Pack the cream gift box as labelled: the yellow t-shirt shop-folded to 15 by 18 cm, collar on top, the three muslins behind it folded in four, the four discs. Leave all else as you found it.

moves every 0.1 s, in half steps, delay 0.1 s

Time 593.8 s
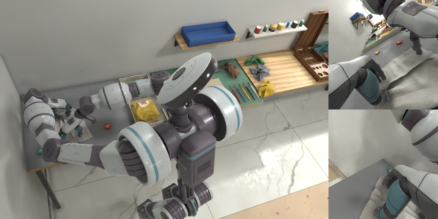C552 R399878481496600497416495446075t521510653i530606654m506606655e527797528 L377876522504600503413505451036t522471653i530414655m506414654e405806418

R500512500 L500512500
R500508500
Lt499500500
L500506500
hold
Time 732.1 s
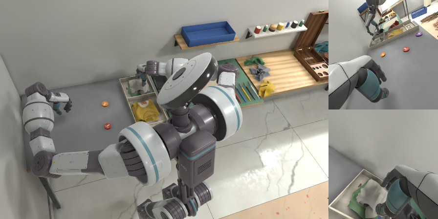C552 R498853583499600502465498594057t521519653i530597655m506597654e622786544 L382856517496600496425494434022t521463653i530421655m506421654e398804400

R480500418498482498500e500504498
R477500410500480500500e498504500
R475500400500480500500e494508498
R476500394500480500500e492514495
R474500388498480500500e486518495
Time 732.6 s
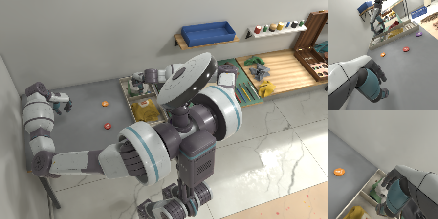C552 R493853562499600502452498587057t521519653i530597655m506597654e621788543 L382856517496600496425494434022t521463653i530421655m506421654e398804400

R474502386498478500500e482522497
R476502384498478500500e478524496
R478500386500480500500e476522496
R478500388498480500500
R482500390498480500500
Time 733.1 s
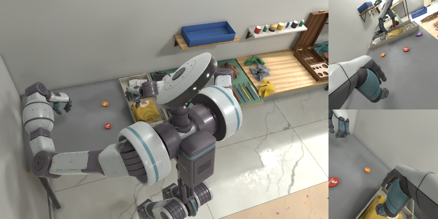C552 R486853530499600501435498576057t521519653i530597655m506597654e616794542 L382856517495600496425494434022t521463653i530421655m506421654e398804400

R486502397498478500500
R489500405500480500500e474520496
R492502417500480498500
R496504423500482500500
R499512432498486500500
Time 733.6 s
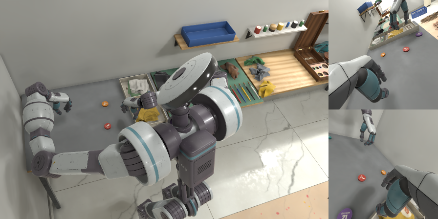C552 R484854510499600502424498565057t521519653i530597655m506597654e610800540 L382856517496600496425494434022t521463653i530421655m506421654e398804400

R501520436498490500500
R500532440498490500500
R502544442500490500500e489528485
R504550448500492500500e493526483
R504552452500492500500
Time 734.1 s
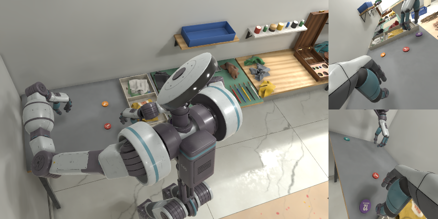C552 R485863494499600501419498558057t521519653i530597655m506597654e607807537 L382856517496600496425494434022t521463653i530421655m506421654e398804400

R505544464500492500500
R506534474
R503518488
R500506496498498500500
hold
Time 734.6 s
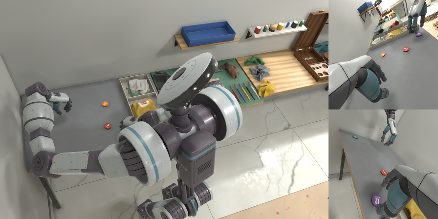C552 R485869489499600501416499555057t521519653i530597655m506597654e608811533 L382856517496600496425494434022t521463653i530421655m506421654e398804400

hold
hold
R500506500
R500512498
R500518496
R500520496
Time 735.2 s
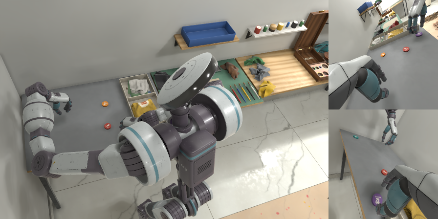C552 R485870489499600500416499555057t521519653i530597655m506597654e608812533 L382856517496600496425494434022t521463653i530421655m506421654e398804400

R500524498
R500526498e500506496
R500526500e498506498
R500524500e500506496
R500520500e500506494
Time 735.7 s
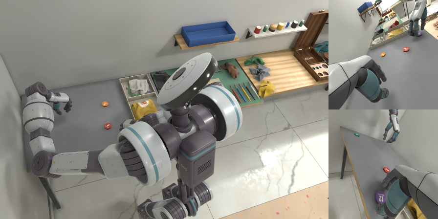C552 R485877489499600500416499555057t521519653i530597655m506597654e608813532 L382856517496600496425494434022t521463653i530421655m506421654e398804400

R500514500e500504496
Re500502498
hold
R500502500t501499500
hold
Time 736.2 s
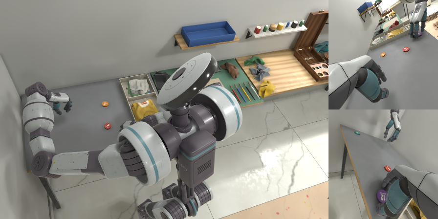C552 R485879488499600500416499555057t521519653i530597655m506597654e608814531 L382856517496600496425494434022t521463653i530421655m506421654e398804400

hold
Rt501503501i500496500m500497500
Rt500505500i500495500m500495500
Ri500495500m500495500
Rt500505500i500495500m500495500
Rt500504500i500495500m500495500
Rt500504500i500495500m500495500
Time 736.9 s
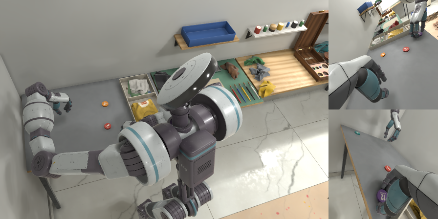C552 R485879488499600500416499555046t521523653i530589655m506589654e608814531 L382856517496600496425494434022t521463653i530421655m506421654e398804400

Rt500505500i500495500m500495500
Ri500495500m500495500
Rt500505500i500494500m500495500
Rt501506500i500494500m500495500
Rt501501500i500499500m500495500
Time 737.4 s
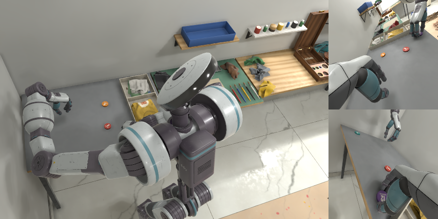C552 R485879488499600500416499555036t521525654i530582655m506581655e608814531 L382856517496600496425494434022t521463653i530421655m506421654e398804400

Rt501504499i500498499m500500499
Rt501508499i500496499m500500499
Rt501509499i500496499
Rm500498500
Ri500495499
hold
Rt500508499
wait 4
R500498500
R500494500
R500484500
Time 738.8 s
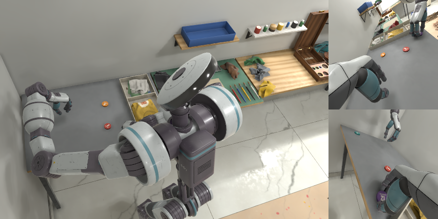C552 R485878488499600500416499555030t521529653i530579654m506582655e608814531 L382856517496600496425494434022t521463653i530421655m506421654e398804400

R500480502t500506499i500497499m500496499
R500476500t501504499i500497499
R500476500t501504499i500497499m500497499
R500480500t500498501i500503501m500500501
R498484502t500501502i500500502m500497501
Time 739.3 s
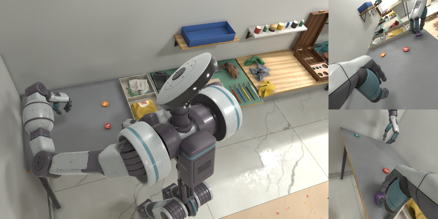C552 R485872488499600500416499555022t522535653i530576654m506578654e608812532 L382856517496600496425494434022t521463653i530421655m506421654e398804400

Rt500502501
R500496500t500505500i500496500m500495500
Rt500506500i500494500m500495500
Rt500505500i500494500m500495500
Rt500505500i500494500m500495500
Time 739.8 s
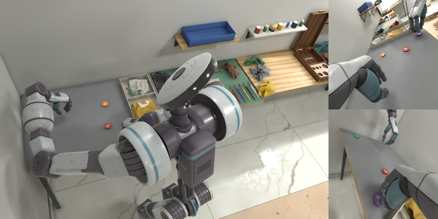C552 R485871488499600500416499555008t522542653i530570655m506570655e608812533 L382856517496600496425494434022t521463653i530421655m506421654e398804400

Rt500505500i500494500m500495500
Rt499505500m500495500
Ri500498500
Rt499493502i499512503m500494495
Rt500473503i498528504m501485477
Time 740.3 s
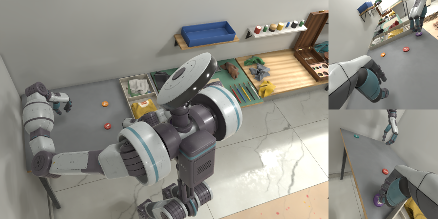C552 R485872488499600500416499555004t521542655i530573657m506561651e608812533 L382856517496600496425494434022t521463653i530421655m506421654e398804400

Rt500453501i495545501m502485455
Rt501452497i495544497m502494453
Rt501467496i494529496m501504466
Rt500483496i496519495
Rm500503494
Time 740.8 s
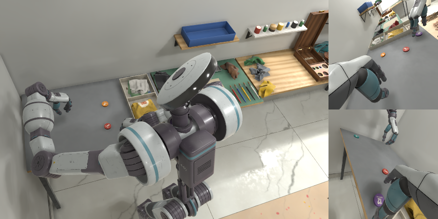C552 R485871488499600500416499555081t521488652i522625654m508553594e608812533 L382856517496600496425494434022t521463653i530421655m506421654e398804400

hold
hold
Rt500505501i500499500
R498500500500502498500t500509501i499496501
Rt500511501i499493501
Rt500511500i500491501
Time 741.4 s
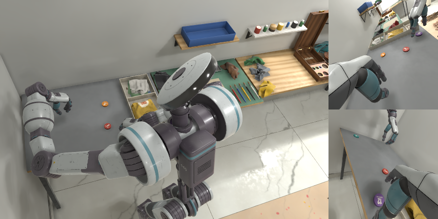C552 R485871488500600500417500556071t521497653i521623654m508554593e607813533 L382856517496600496425494434022t521463653i530421655m506421654e398804400

R500500500t500510500i500490501
Rt500510500i500490500
Rt500510500i500490500
Rt500510496i500490500
Rt501511488i500490494
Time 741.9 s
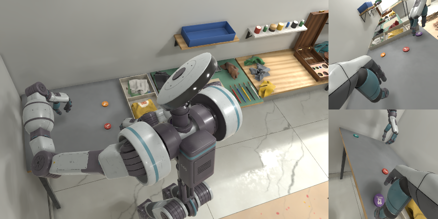C552 R485871488500600500417500556048t521512652i521608655m508554593e607813533 L382856517496600496425494434022t521463653i530421655m506421654e398804400

Rt502510484i501489488
Ri501495492
Ri502497492
Rt498500499i501497494
Rt500499500
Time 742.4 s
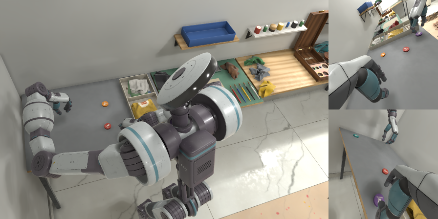C552 R485871488500600500417500556032t523522637i523595641m508554593e607813533 L382856517496600496425494434022t521463653i530421655m506421654e398804400

Rt501500500
Ri500500499
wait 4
R502500498
hold
hold
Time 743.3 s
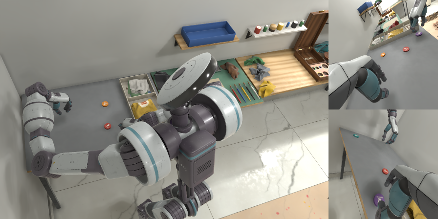C552 R485871488500600500417500556032t524522637i524594638m508554593e607813533 L382856517496600496425494434022t521463653i530421655m506421654e398804400

hold
R502504502
R504512504498502500500
R506520504498506500500
R506524504500508500500
R506528502500508498500
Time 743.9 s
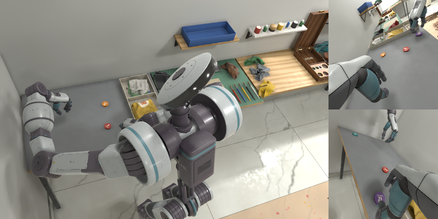C552 R486875489500600500419500558032t524522637i524594638m508554593e609814531 L382856517496600496425494434022t521463653i530421655m506421654e398804400

R504528502500508498500
R502528500
R500528500e500506496
R500524500
R500516502
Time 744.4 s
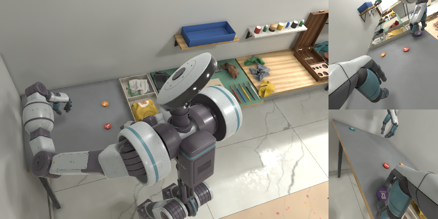C552 R487882489501600500421501561032t524522637i524594638m508554593e609816529 L382856517496600496425494434022t521463653i530421655m506421654e398804400

R500508500
hold
R500500500
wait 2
R500502500
hold
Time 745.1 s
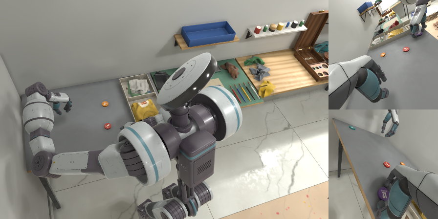C552 R487883489501600500421501561032t524522637i524594638m508554593e609817529 L382856517496600496425494434022t521463653i530421655m506421654e398804400

hold
hold
R500502500
hold
R500502500
hold
hold
R500502500
R500504500
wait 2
Rt500503497i501497498
Rt500505497i501495498
Ri501495498
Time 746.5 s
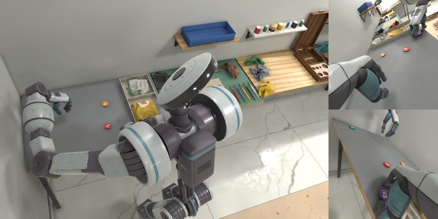C552 R487883489501600500421501561029t524524635i524593637m508554593e609817529 L382856517496600496425494434022t521463653i530421655m506421654e398804400

hold
Ri500496499
Ri501495500
Rt501502500i501495500
Ri500500499m500500499
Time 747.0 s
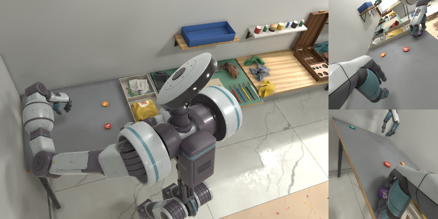C552 R487884489501600500421501561023t524527634i525586635m508554593e609817529 L382856517496600496425494434022t521463653i530421655m506421654e398804400

Rt500504499i500499499m500500497
Ri500498499m500499496
Rt500504499i501496499m500500496
Rm500500496
Rm500500496
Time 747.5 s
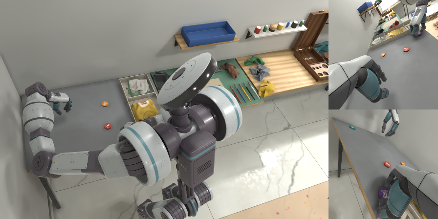C552 R487883489501600500421501561021t524529633i525586635m508554589e609817529 L382856517496600496425494434022t521463653i530421655m506421654e398804400

Ri500496499m500500496
Rm500500496
hold
Rm500501497
hold
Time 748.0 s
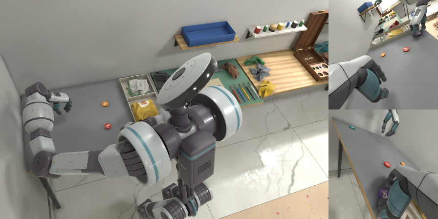C552 R487883489501600500421501561021t524529633i525586635m508555581e609817529 L382856517496600496425494434022t521463653i530421655m506421654e398804400

hold
R500496500
R500490500
R500486500
R500486500
R500484500
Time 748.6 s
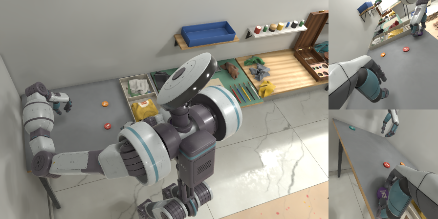C552 R487881489501600500421501561020t524529633i525585635m508555581e609816529 L382856517496600496425494434022t521463653i530421655m506421654e398804400

R500484500i500498500m500500502
R500484500m500500503
R500488500i500500501m500499511
R500492500t500503501i501496501
Rt500504500m500500507
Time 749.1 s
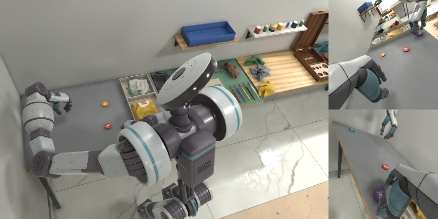C552 R487878489501600500421501561016t524532633i526583635m508554589e609816530 L382856517496600496425494434022t521463653i530421655m506421654e398804400

Rt500504500i501495500
Rt499503500i500495500
Rt500503500i500495500
Ri500495500
Rt500503500i501495500
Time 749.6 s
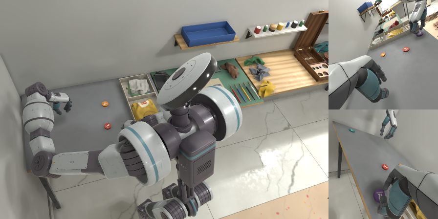C552 R487878489501600500421501561006t524538633i527574636m509554593e609816530 L382856517496600496425494434022t521463653i530421655m506421654e398804400

Rt500503500i501495500
Rt500504500i501495500
Rt500504500i500495500
Rt500505500i500496500
R500498500t500505500
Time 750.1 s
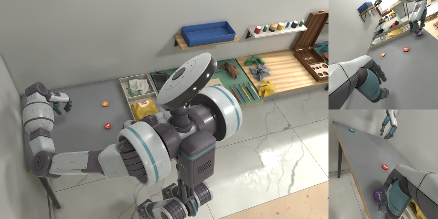C552 R487878489501600500421501561000t524542633i528567636m509554593e609816530 L382856517496600496425494434022t521463653i530421655m506421654e398804400

R500490498502498502500t500505500
R498480498502496504500t500505500
R498474496502496504500t500505500
R498474496502496504500t500500499i500499499
R500484498502496502500t500501498i500497498m500500498
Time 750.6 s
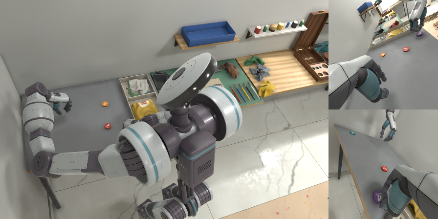C552 R487874489498600501419498559000t524549634i528566636m509554593e610815530 L382856517496600496425494434022t521463653i530421655m506421654e398804400

R500494500m500500496
hold
Ri500498499m500500496
Rm500500497
Rt500501501i500500502
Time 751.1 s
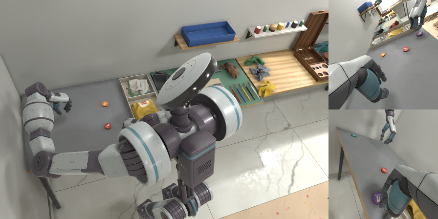C552 R487872489498600501419497558000t524548633i528565635m509554587e610814530 L382856517496600496425494434022t521463653i530421655m506421654e398804400

Rt501491511i498514513m500499511
Rt499471520i496536521m498511542
Rt498452518i500551516m497545562
Rt496452507i504547503m498573550
Rt500471500i505527497m499562523
